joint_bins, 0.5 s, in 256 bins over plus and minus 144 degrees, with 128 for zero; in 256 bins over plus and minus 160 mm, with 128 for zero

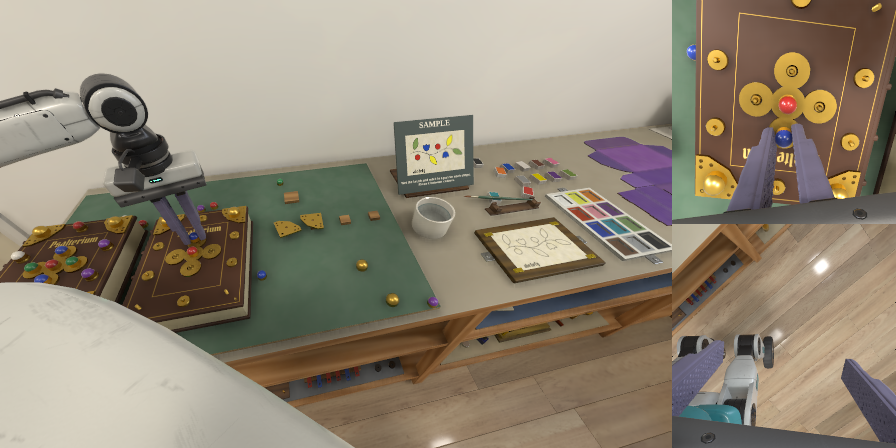R joints 152 67 -116 118 -55 108 -119, 311 -309 295, 0 0 -100, -17 -98 0, 128. L joints 98 97 -95 119 91 -94 -103, 317 455 91, 0 0 -100, -81 59 0, 18. Torso joints 331. Base. Head 27 46. Camera 142 37 481, 62 32 -72, 46 -89 0

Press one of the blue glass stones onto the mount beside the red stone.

128 128 128 128 128 128 128 255 127 128 127 128 127 129 128 1 128 128 128 128 128 128
